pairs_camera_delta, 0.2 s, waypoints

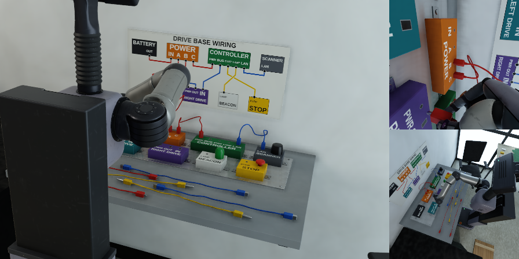R -137 16 1631, 59 80 10, 32 -35 88, 3, tips 12 27 104, 14 48 106, 5 38 53, -8 36 47. Base. Camera 735, 5 -92 -38

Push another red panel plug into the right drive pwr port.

position x=+3 y=+2 z=+5 rotation rx=+0.0 ry=+0.4 rz=-0.5 grip=-3 thumb thumb_x=+4 thumb_y=+26 thumb_z=-11 index index_x=+5 index_y=-25 index_z=-13 middle middle_x=+0 middle_y=+0 middle_z=+0 ring ring_x=+0 ring_y=+0 ring_z=+0 | base forward=+0 left=+0 turn_left=+0.0
